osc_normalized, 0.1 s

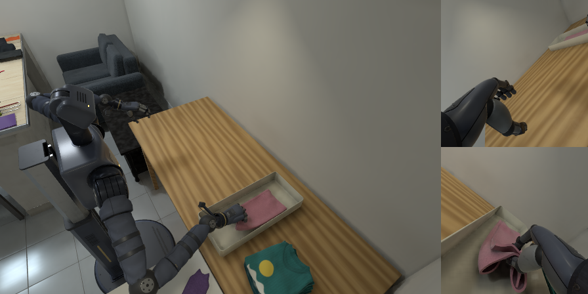R 527 -409 869, 46 0 -89, 89 0 46, 4, tips 15 31 125, 21 50 125, 8 50 125, -12 44 120, -28 49 110. L 357 364 1023, 38 -18 -91, -82 38 -42, 68, tips 15 -6 124, 21 -88 125, 4 -88 125, -12 -88 122, -27 -87 110. Base. Camera 127 -858 1896, 39 61 -69, 84 -54 0

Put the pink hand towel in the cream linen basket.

[-0.006, -0.005, -0.015, -0.003, 0.015, 0.000, 1.00, 0.000, 0.000, 0.000, 0.000, 0.000, 0.000, 0.000, 0.000, 0.000, 0.000, 0.000, 0.000, 0.000, 0.000, 0.000, 0.000, 0.000, 0.000, 0.000, 0.000, 0.000, -0.41, 0.000, 0.000, 0.000, 0.000, 0.000, 0.000, 0.000, 0.000, 0.000, 0.000, 0.000, 0.000, 0.000, 0.000, 0.000, 0.000, 0.000, 0.000]
